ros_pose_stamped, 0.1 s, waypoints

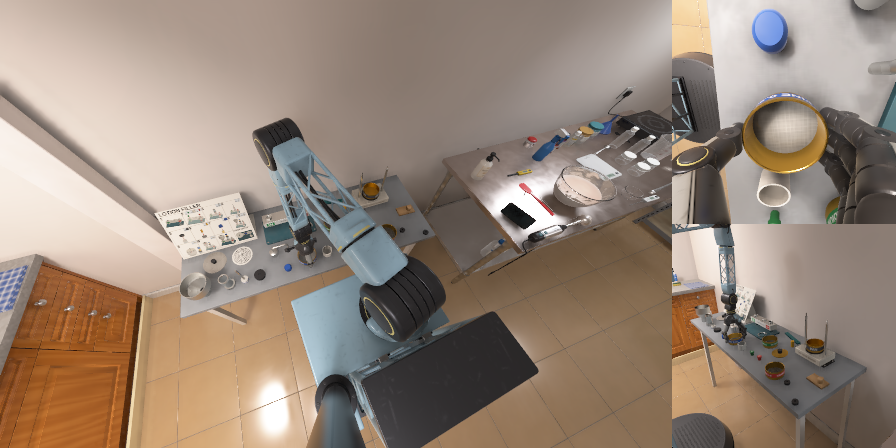R 536 126 44, 0 0 -100, 100 -3 0, 100, tips 0 -61 178, 30 55 179, 0 62 178, -30 54 179. Camera 3 177 1202, 48 -20 -85, -39 -92 0
pose: {position: {x: 0.5356, y: 0.1259, z: 0.0436}, orientation: {x: -0.719, y: -0.695, z: 0.000, w: 0.003}}
gripper: {position: 0.1000}
thumb: {thumb_x: 0.0000, thumb_y: -0.0610, thumb_z: 0.1780}
index: {index_x: 0.0303, index_y: 0.0549, index_z: 0.1790}
middle: {middle_x: 0.0000, middle_y: 0.0623, middle_z: 0.1784}
ring: {ring_x: -0.0303, ring_y: 0.0542, ring_z: 0.1789}

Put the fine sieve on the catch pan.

pose: {position: {x: 0.5434, y: 0.1140, z: 0.0939}, orientation: {x: -0.718, y: -0.696, z: -0.004, w: -0.002}}
gripper: {position: 0.0862}
thumb: {thumb_x: 0.0000, thumb_y: -0.0483, thumb_z: 0.1780}
index: {index_x: 0.0303, index_y: 0.0482, index_z: 0.1789}
middle: {middle_x: 0.0000, middle_y: 0.0533, middle_z: 0.1786}
ring: {ring_x: -0.0303, ring_y: 0.0472, ring_z: 0.1788}
